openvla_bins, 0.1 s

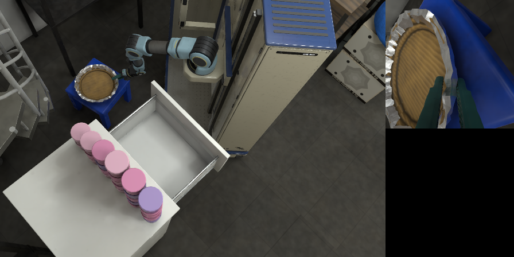R -515 -331 2402, -78 19 60, 62 5 78, 19. Camera 2503, 10 -35 -93

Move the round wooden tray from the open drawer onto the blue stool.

128 128 128 129 129 128 109
